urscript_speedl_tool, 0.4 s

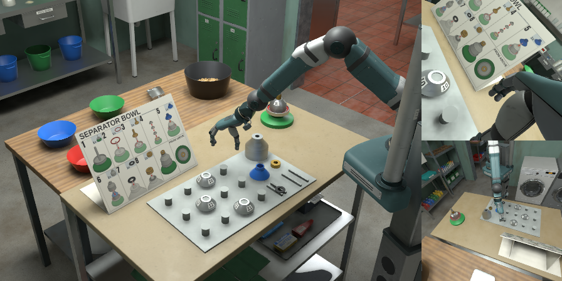R 52 1045 1546, 0 100 1, -93 0 38, 78, tips 15 0 125, 24 93 125, 6 93 125. Base. Camera 1158, 0 55 83, 100 0 0

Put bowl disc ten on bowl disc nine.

speedl(in_tool([0.210, 0.046, 0.082, 0.00, 0.01, -0.32]), a=5)
rq_move(50)
set_thumb([0.000, 0.000, 0.000])
set_index([0.000, 0.000, 0.000])
set_middle([0.000, 0.000, 0.000])
set_base([0.000, 0.000, 0.000])
